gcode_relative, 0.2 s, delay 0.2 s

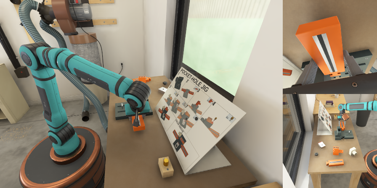R 644 -169 52, -7 44 -89, -98 -18 -1, 55. Camera 684 -712 512, -2 86 -50, 100 0 -4

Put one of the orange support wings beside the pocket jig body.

G91 G1 X1.1 Y0.4 Z-5.4 A0.0 B0.0 C0.0 S45.4
